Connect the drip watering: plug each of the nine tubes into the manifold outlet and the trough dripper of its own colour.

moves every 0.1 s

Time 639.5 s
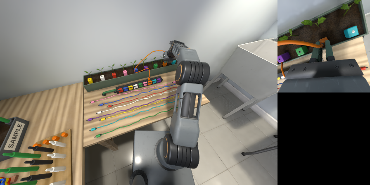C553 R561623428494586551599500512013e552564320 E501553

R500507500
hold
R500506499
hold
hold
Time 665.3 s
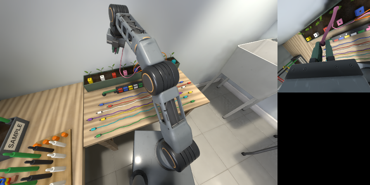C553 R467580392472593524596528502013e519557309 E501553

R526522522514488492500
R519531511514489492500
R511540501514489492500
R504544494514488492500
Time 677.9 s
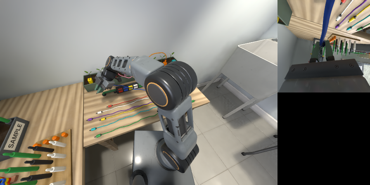C553 R441613340441577475567529431013e521546290 E501553

R524476507514488494500
R526480508514488493500
R527485509514488493500
R529489509515489494500
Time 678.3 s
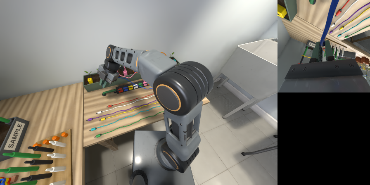C553 R451604343452586483580534450013e526543286 E501553

R530492510515489494500
R531494509514488494500
R531496510514488493500
R530498511514489493500
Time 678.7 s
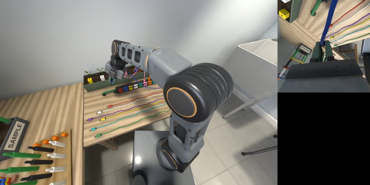C553 R464601347462592494589535472012e531541281 E501553

R530500512515489493500
R529502514515489494500
R527505514514489494500
R523510517514488493500
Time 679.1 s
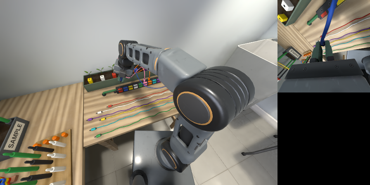C553 R476602352470595508595530494012e534539277 E501553

R518515519515488493500
R508520520515489494500
R500524519515489494500
R493527517515489494500
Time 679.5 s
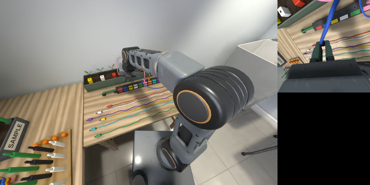C553 R481610360476594524597520516012e534540278 E501553

R492530515515488494500
R491530513515488494500
R492531511514489494500
R494529509512491495500
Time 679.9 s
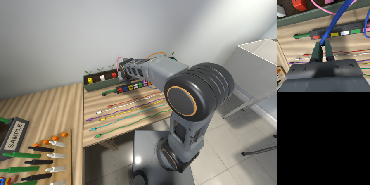C553 R477622366479590540594506535013e530541282 E501553

R496526507509493496500
R497521505505496498500
R498516504
R499509502
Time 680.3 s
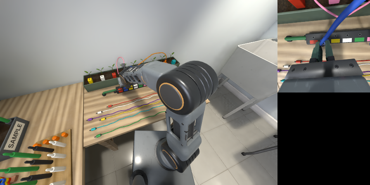C553 R476632369480587546591500541013e527543287 E501553

hold
hold
hold
hold
R498506506
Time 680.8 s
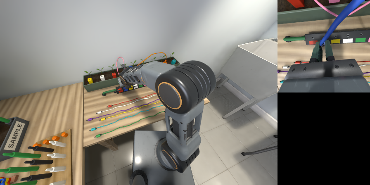C553 R476633369480587546591500541013e526543287 E501553

R496511511501500501500
R497513510
R499509504
R499506502
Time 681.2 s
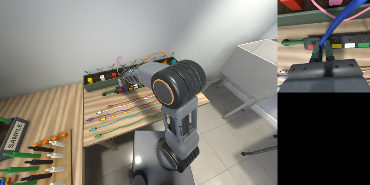C553 R475637372479586546591500541013e524545291 E501553

R499505502
R500506501
R501506500
R501506500
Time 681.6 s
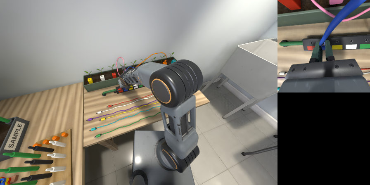C553 R474639373478586547591500541013e523546292 E501553

hold
R500504500
hold
hold
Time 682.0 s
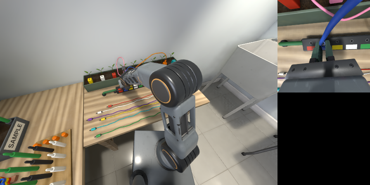C553 R474639372479586547591500541013e523546292 E501553

R500506499498500499500
R501510499497500499500
R501514499497500498500
R501517499497500498500
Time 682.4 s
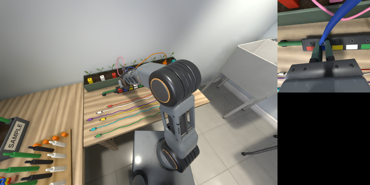C553 R474640373479586546591500541013e523547293 E501553

R501519499
R501519499496500498500
R501521499
hold
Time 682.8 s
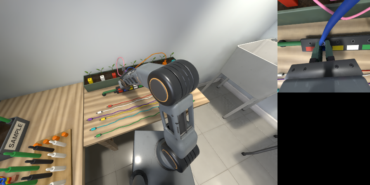C552 R474641373479586546591500542013e522547294 E501553

R501521498
hold
R501515499496501498500
R501509499498501499500
R501504499499501499500
